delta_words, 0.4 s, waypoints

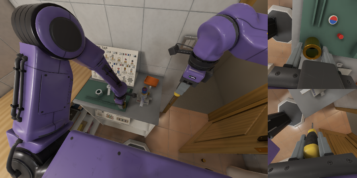R 194 296 215, 0 100 0, 55 0 83, 30. L -83 605 295, 0 100 0, 25 0 97, 52. Base. Head 14 54. Camera 653, 0 81 58, 100 0 0

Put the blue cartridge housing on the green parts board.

R up 1 close 10 L right 27 up 80 away 13 B500500500 E499500
